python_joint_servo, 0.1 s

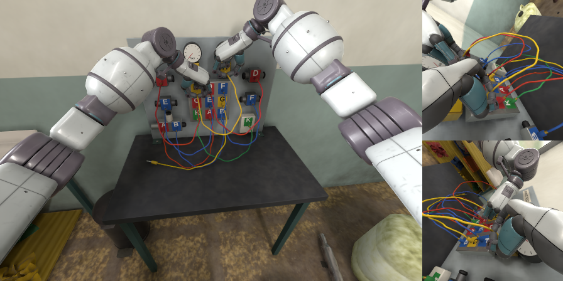R joints 114 24 -47 65 86 -83 -68, 948 -93 344, 41 3 -91, -8 100 0, 0, tips 27 46 132, 28 65 134, 9 56 78. L joints 106 21 -47 73 74 -76 -55, 940 23 263, 41 3 -91, -6 100 0, 0, tips 26 -45 132, 28 -65 134, 9 -55 79. Torso joints 315. Base. Head -3 38. Camera 246 -4 558, 79 -3 -61, -4 -100 0
right.servo_j([1.997, 0.416, -0.819, 1.132, 1.498, -1.452, -1.181])
right.gripper.move(0.000)
right.move_thumb(0.027, 0.046, 0.132)
right.move_index(0.028, 0.065, 0.134)
right.move_middle(0.009, 0.056, 0.078)
left.servo_j([1.855, 0.361, -0.816, 1.275, 1.283, -1.334, -0.954])
left.gripper.move(0.000)
left.move_thumb(0.026, -0.045, 0.132)
left.move_index(0.028, -0.065, 0.134)
left.move_middle(0.009, -0.055, 0.079)
torso.move(0.315)
base.move(0.000, 0.000, 0.000)
head.move(-0.044, 0.665)

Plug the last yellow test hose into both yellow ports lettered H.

right.servo_j([2.004, 0.403, -0.820, 1.101, 1.498, -1.455, -1.193])
right.move_thumb(0.027, 0.067, 0.122)
right.move_index(0.032, 0.047, 0.123)
left.servo_j([1.864, 0.350, -0.816, 1.243, 1.286, -1.336, -0.967])
left.move_thumb(0.027, -0.067, 0.121)
left.move_index(0.032, -0.047, 0.122)
base.move(0.001, 0.000, 0.000)
